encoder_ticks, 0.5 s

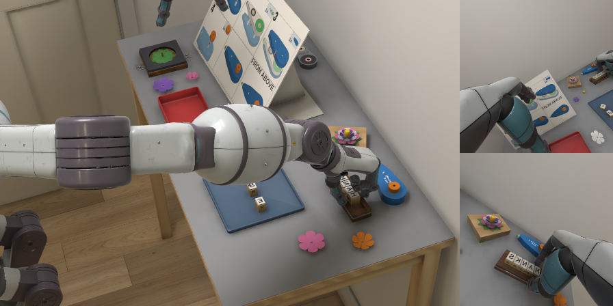R joints -5 129 17 92 94 -27 39, 846 -503 891, 4 -1 -100, 100 -8 4, 18, tips 21 32 153, 23 85 155, 9 56 85. L joints 153 22 -82 107 83 -97 83, 655 -93 1175, 0 0 -100, -100 0 0, 119, tips 21 14 152, 30 -130 154, 6 -130 154. Torso joints 285. Camera 249 -1469 2117, 23 68 -70, 92 -38 -6
1989,3519,2238,3093,3118,1745,2494,18,21,32,153,23,85,155,9,56,85,3791,2301,1119,3263,2990,944,2998,119,21,14,152,30,-130,154,6,-130,154,285

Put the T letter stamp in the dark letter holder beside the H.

2006,3510,2252,3092,3145,1719,2455,16,21,33,153,23,83,155,9,56,90,3791,2301,1119,3263,2990,944,2998,119,21,14,152,30,-130,154,6,-130,154,285
